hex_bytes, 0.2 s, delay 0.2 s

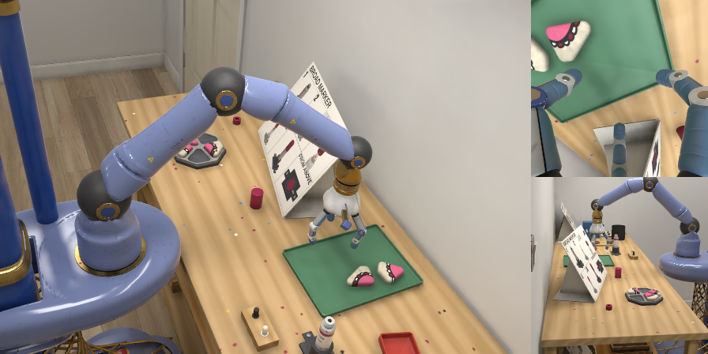R 267 950 947, -1 100 -1, -86 -1 52, 99, tips 0 -58 147, 49 29 147, -50 29 147. Base. Camera 1053, 7 64 77, 99 -10 0

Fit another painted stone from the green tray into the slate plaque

8216558D080980D7E54CE800800800800800800800800800800800800
